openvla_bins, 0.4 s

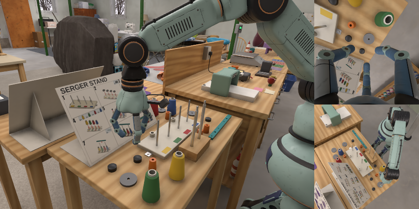R -74 92 595, -5 91 41, -64 29 -71, 51, tips 0 -39 146, 27 15 144, -27 16 144. Camera 505, 5 -91 -41

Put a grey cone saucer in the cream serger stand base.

115 193 150 127 130 128 122 128 127 129 132 130 129 124 131 129
